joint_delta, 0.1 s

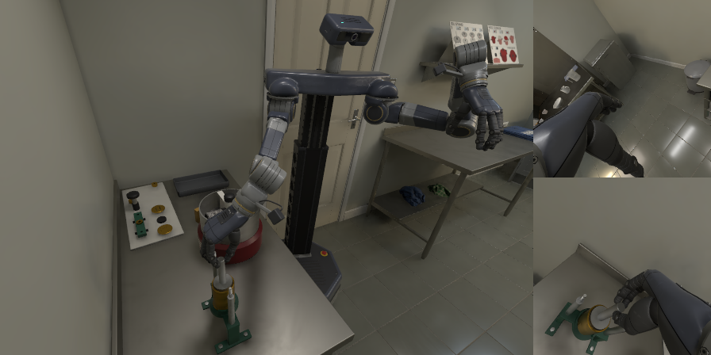R joints 20 64 -17 50 -19 -91 56, 654 -444 251, 2 -6 -100, 34 -94 6, 10, tips 15 34 124, 23 59 125, 6 59 125, -10 43 56, -22 42 51. L joints 47 95 -39 94 70 -113 35, 488 253 498, 0 0 -100, -100 0 0, 96, tips 15 12 123, 21 -106 124, 4 -106 125, -13 -107 122, -28 -104 102. Torso joints 649. Base. Camera 1101 -406 734, -86 12 -49, 12 99 4

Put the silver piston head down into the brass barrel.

R499487499490498517510490t500515495i499493497m499492497r500499500l500500500 L498500498498499501500500 B500500500
